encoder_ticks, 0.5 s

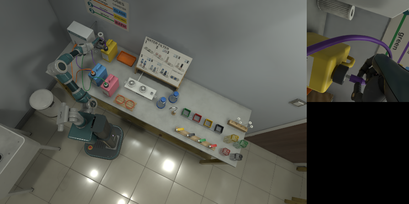R joints 140 20 101 99 -68 27 -133, 75 -728 1017, -90 -20 -39, 21 -98 2, 2, tips 17 36 106, 18 59 107, 7 45 63, -11 43 56, -22 42 51. Torso joints 516. Base. Camera -352 213 2400, -5 -35 -94, -98 -18 12
3636,2279,3194,3177,1276,2357,531,2,17,36,106,18,59,107,7,45,63,-11,43,56,-22,42,51,516,0,0,2048

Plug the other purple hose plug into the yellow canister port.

3617,2285,3193,3185,1276,2334,567,0,21,57,91,23,37,93,7,44,63,-11,43,55,-21,41,52,516,0,0,2048
